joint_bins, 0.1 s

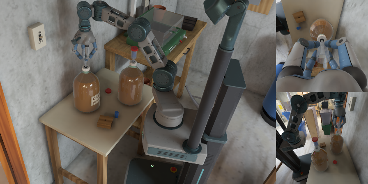R joints 72 -61 30 57 -32 92 82, 553 -203 361, 2 -2 -100, 49 -87 3, 29, tips 0 -21 157, 24 0 157, 0 27 158, -24 0 157. Torso joints 552. Base. Camera 162 996 1149, 5 -77 -63, -99 -14 9

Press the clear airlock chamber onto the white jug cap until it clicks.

128 128 129 128 128 128 128 22 128 128 128 128 128 128 128 128 128 128 128 128 128 128 128 128
